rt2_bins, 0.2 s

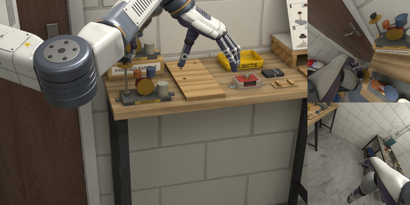R 622 -64 342, 0 0 -100, 100 0 0, 96, tips 15 -12 123, 21 106 124, 4 106 125, -13 107 122, -28 104 102. L 351 418 154, 0 0 -100, 92 -38 0, 20, tips 15 -30 124, 24 -64 125, 7 -65 125, -10 -43 56, -22 -42 51. Base. Camera 603 -1065 757, -9 88 -46, 100 10 -2

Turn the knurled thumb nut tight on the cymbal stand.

0 128 128 128 128 128 128 0 128 128 128 128 128 128 128 128 128 128 128 128 128 128 128 128 128 128 128 128 128 207 129 135 130 129 125 129 128 124 129 128 128 128 128 128 128 128 128 128
